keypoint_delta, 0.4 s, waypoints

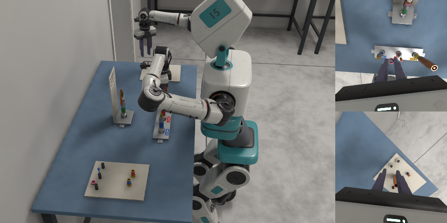R -128 1048 1910, 0 100 0, 87 0 50, 35. L -19 996 1345, 0 100 -1, -13 1 99, 20. Base. Camera 2008, 1 62 78, 100 -1 0

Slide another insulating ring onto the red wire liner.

R500500500500500500500500500 L509501542501501493498501512 B500500500
